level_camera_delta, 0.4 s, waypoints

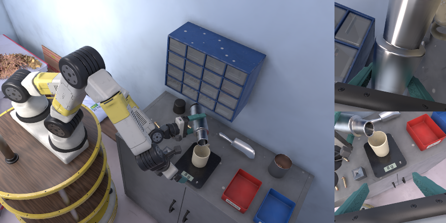R 80 963 538, 38 87 32, 64 0 -77, 110. L 230 1016 844, 92 5 39, 0 99 -14, 74. Camera 1152, 4 75 66, 100 -5 0

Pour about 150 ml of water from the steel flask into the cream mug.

R500500500 L500494500504500500490
